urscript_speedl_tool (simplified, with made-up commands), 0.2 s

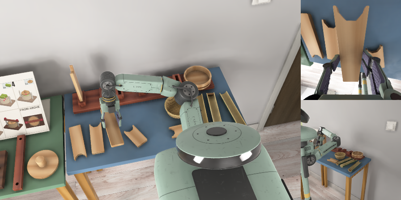R -249 1242 834, -5 97 -26, 94 14 32, 61. Base. Camera 1341, -4 79 61, 100 5 0

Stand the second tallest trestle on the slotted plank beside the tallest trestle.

speedl(in_tool([-0.038, 0.012, -0.191, 0.35, -0.18, -0.55]), a=5)
rq_move(146)
set_base([0.000, 0.000, 0.00])
